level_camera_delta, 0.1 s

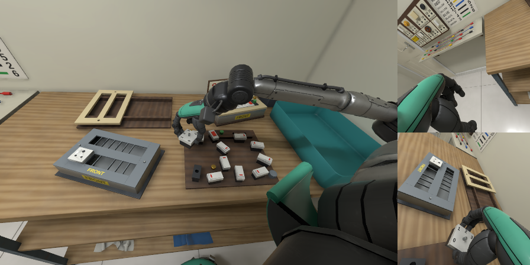R -3 330 332, 0 100 0, -86 0 51, 41, tips 15 20 124, 24 75 125, 6 75 125, -10 42 56, -22 42 51. L -634 243 -90, 0 100 0, 57 0 -82, 33, tips 15 -13 124, 15 -80 126, 6 -43 74, -10 -40 66, -21 -39 60. Base. Head -35 37. Camera 438, 6 68 73, 100 -8 0

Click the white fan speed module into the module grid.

R478499498500520500486t501510498i499496500m500495499r500500500l500500500 L500500500500500500501t500500500i500499500m500500501r500500501l500500501 B500500500
